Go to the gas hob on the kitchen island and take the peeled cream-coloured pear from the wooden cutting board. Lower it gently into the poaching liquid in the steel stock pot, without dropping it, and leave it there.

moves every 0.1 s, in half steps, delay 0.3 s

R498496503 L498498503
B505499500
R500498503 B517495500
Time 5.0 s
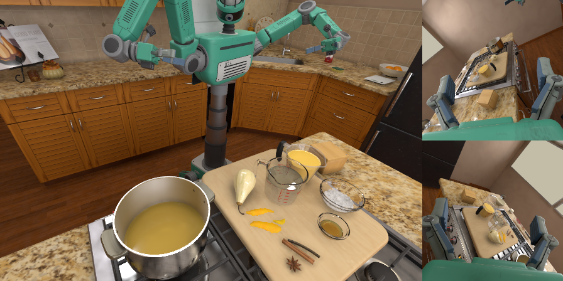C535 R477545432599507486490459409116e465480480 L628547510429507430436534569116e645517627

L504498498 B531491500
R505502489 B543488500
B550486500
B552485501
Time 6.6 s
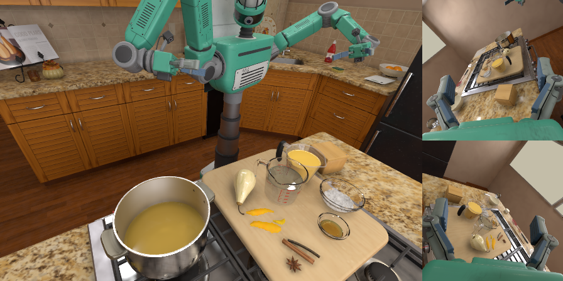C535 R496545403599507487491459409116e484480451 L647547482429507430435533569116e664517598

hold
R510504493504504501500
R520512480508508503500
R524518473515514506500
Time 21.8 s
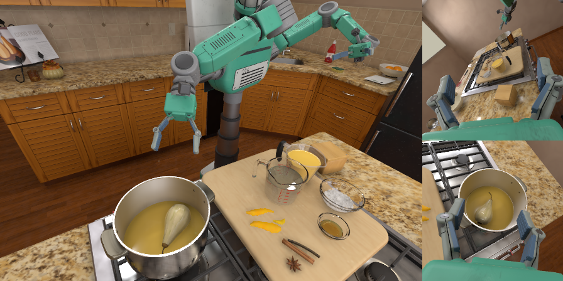C535 R482576350494562422400500507083e549512438 L646547482429507430436534569116e663517598

hold
R499498502
R497500500
hold
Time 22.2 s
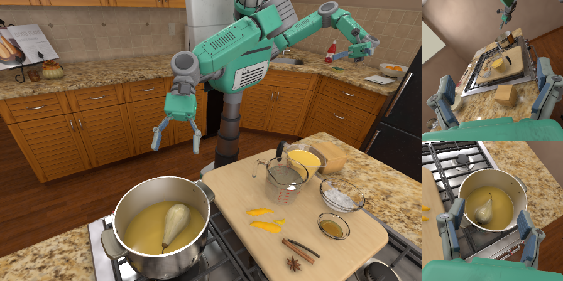C535 R482576350494562421400499507083e549512438 L646547481429507430436533569116e663517598

hold
hold
R499498502
hold
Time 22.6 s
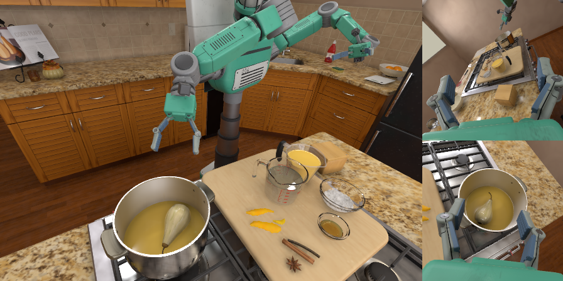C535 R482577350494562421400500507083e549512437 L646547481429507430435534569116e663517598

hold
hold
hold
hold
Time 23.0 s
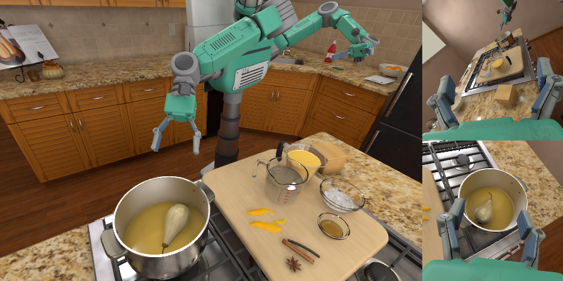C535 R482577350494562421400500507083e549512437 L646547482429507430435534569116e663517598

hold
hold
hold
hold
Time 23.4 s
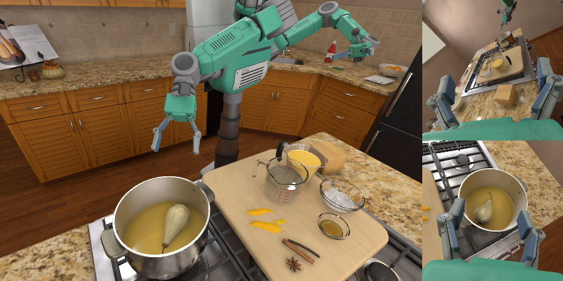C535 R482577350494562421400500507083e549512437 L646547482429507430435534569116e663517598

hold
hold
hold
hold
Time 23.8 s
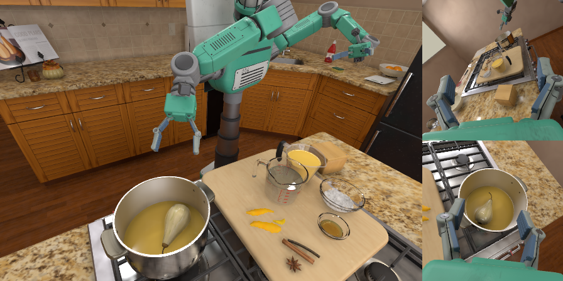C535 R482577350494562421400500507083e549512437 L646547482429507430435534569116e663517598

done
